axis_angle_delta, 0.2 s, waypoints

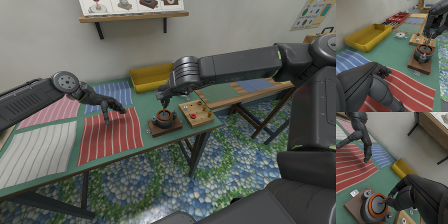R 484 -143 134, 2 3 -100, 99 15 2, 0, tips 13 33 104, 13 48 105, 5 38 52, -9 36 47, -18 35 43. L 536 50 84, -52 -23 -83, -72 63 28, 81, tips 13 10 103, 18 -89 104, 3 -90 105, -11 -90 102, -24 -88 86. Base. Head -20 45. Camera 131 -28 467, 66 -24 -71, -34 -94 0

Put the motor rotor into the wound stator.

right position: -0.1 0.0 -0.4; rotation: 0.72 -0.67 -0.18 0.1; gripper: 0.0; thumb: 0.2 2.0 -0.9; index: 0.4 -1.9 -0.9; middle: 0.0 0.0 0.0; ring: 0.0 -0.1 0.0; little: 0.0 0.0 0.0
left position: 0.0 0.0 0.0
base: 0.0 0.0 0.0
head: 0.1 -0.1
